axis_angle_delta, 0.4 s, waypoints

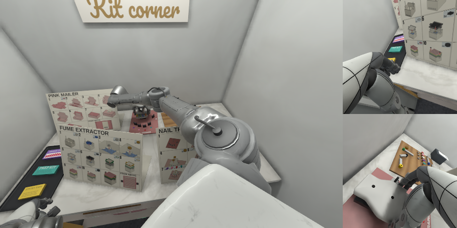R 700 -465 75, 4 -4 -100, -73 -69 0, 81, tips 11 2 134, 25 100 135, 7 100 135, -11 47 60. L 469 134 133, 0 0 -100, -100 0 0, 104, tips 9 10 133, 25 -112 135, 6 -113 135, -11 -113 131. Base. Head -53 41. Camera 107 -68 660, 45 -60 -66, -80 -61 0

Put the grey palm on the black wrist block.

right position: 0.0 0.0 -1.5; rotation: -0.78 -0.56 -0.28 0.1; gripper: 6.7; thumb: 0.1 4.2 -0.6; index: -0.1 -2.1 0.0; middle: -0.1 -2.0 -0.3; ring: 0.0 -0.1 0.0
left position: 0.0 0.0 0.1; rotation: -0.63 -0.77 0.03 0.1
base: 0.0 0.0 0.0
head: 0.1 0.0
